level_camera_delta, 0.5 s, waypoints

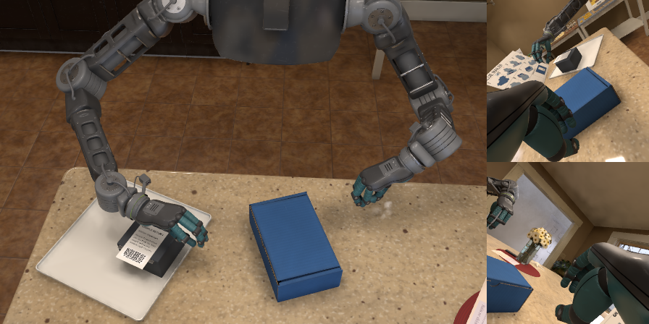R -125 990 676, 62 70 -35, 61 -71 -35, 26, tips 15 26 124, 23 67 125, 6 67 125, -10 40 66. L 277 997 793, -11 99 -5, 97 12 21, 15, tips 16 -32 124, 24 -62 125, 6 -62 124, -11 -40 66. Base. Camera 1150, -1 74 68, 100 2 0

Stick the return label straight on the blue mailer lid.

R380506526493501488501t500500500i500501500m500501500r500500500 L516496494502500493505t499503501i500498501m500498501r500500501 B500500500
